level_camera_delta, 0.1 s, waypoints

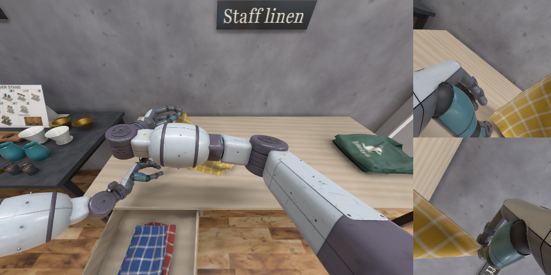R -123 311 524, 85 5 53, -53 1 85, 0, tips 18 57 151, 31 65 156, 3 61 155. L -242 566 424, 84 34 42, 45 -1 -89, 32, tips 21 -32 153, 30 -84 154, 6 -84 154. Base. Head 0 40. Camera 1457, 0 64 77, 100 0 0

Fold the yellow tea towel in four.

R500500499500500500500t509532482i497469485m504487492 L512504507501507497501t500499500i500501500m500501500 B500500500 E503503
